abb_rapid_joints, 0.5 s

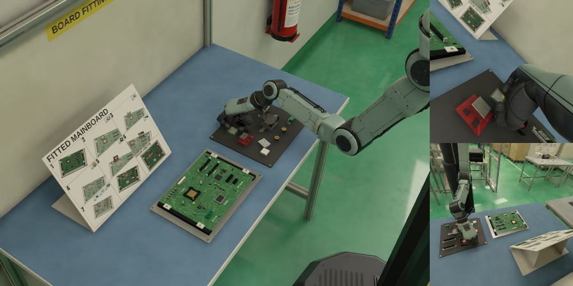R joints 40 18 74 24 -57 -38, 604 -324 0, 7 -1 -100, 99 -15 7, 16, tips 22 32 128, 23 81 131, 8 52 90, -13 48 80. Torso joints 766. Camera 454 1084 1387, 11 -69 -72, -99 -16 1
MoveAbsJ [39.9,17.8,73.7,23.7,-57.3,-38.2], vmax, fine, tool0;
g_MoveTo 15.6;
Set_thumb [22.4,32.0,128.4];
Set_index [22.8,80.7,130.9];
Set_middle [7.9,52.5,89.8];
Set_ring [-13.2,48.2,79.8];
Set_torso [766.3];

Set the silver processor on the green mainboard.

MoveAbsJ [39.9,17.9,73.2,23.8,-56.9,-38.3], vmax, fine, tool0;
g_MoveTo 7.6;
Set_thumb [22.4,37.2,128.4];
Set_index [23.8,74.6,130.8];
Set_middle [7.9,52.5,89.9];
Set_ring [-13.2,48.1,79.9];
